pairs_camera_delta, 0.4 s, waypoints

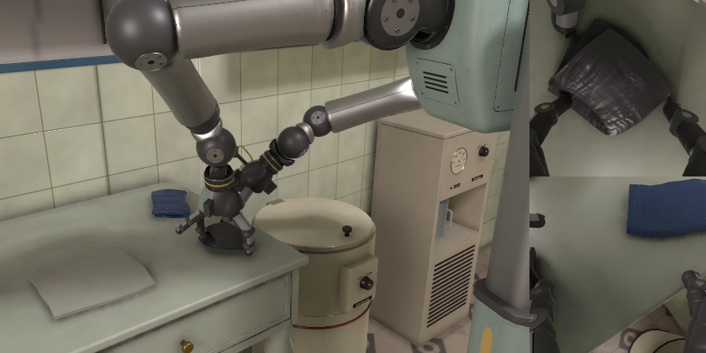R -104 73 1288, -74 66 13, -18 -38 91, 126, tips 0 -76 145, 23 100 132, 0 74 147, -23 103 129. L -86 139 1135, 3 84 53, 88 23 -42, 94, tips 0 57 145, 23 -103 129, 0 -55 146, -23 -103 129. Camera 1393, 0 -94 -34

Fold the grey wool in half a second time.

R: position x=+0 y=+4 z=+0 rotation rx=-0.3 ry=-0.7 rz=-0.2 thumb thumb_x=+0 thumb_y=+1 thumb_z=+0 index index_x=+0 index_y=+2 index_z=-2 middle middle_x=+0 middle_y=+0 middle_z=+0 ring ring_x=+0 ring_y=+0 ring_z=+0 | L: position x=+0 y=+1 z=+0 rotation rx=+0.1 ry=-0.2 rz=+0.0 grip=-1 thumb thumb_x=+0 thumb_y=-2 thumb_z=+0 index index_x=+0 index_y=+0 index_z=+0 middle middle_x=+0 middle_y=+0 middle_z=+0 ring ring_x=+0 ring_y=+1 ring_z=+0
